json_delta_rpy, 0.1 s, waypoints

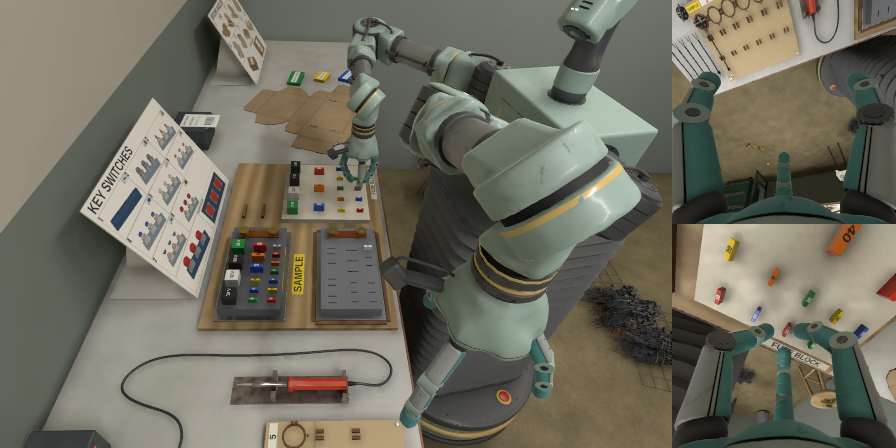R 347 -240 66, 0 1 -100, -18 -98 -1, 27, tips 0 -22 146, 19 11 146, -19 11 147. L 430 437 354, 0 0 -100, 0 -100 0, 142, tips 0 82 147, 71 -41 147, -71 -41 147. Base. Camera 617 605 754, -17 -69 -70, -98 21 4

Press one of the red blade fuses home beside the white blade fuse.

{"right": {"position": {"x": -0.9, "y": -7.4, "z": -8.7}, "rotation": {"roll": -0.4, "pitch": 0.0, "yaw": -0.5}, "thumb": {"thumb_x": 0.0, "thumb_y": 0.5, "thumb_z": -0.1}, "index": {"index_x": -1.0, "index_y": 0.0, "index_z": -0.1}, "middle": {"middle_x": -0.3, "middle_y": 0.0, "middle_z": 0.1}}, "left": {"position": {"x": 0.0, "y": 0.3, "z": -0.1}}, "base": {"forward": 0.0, "left": 0.8, "turn_left": 0.0}}
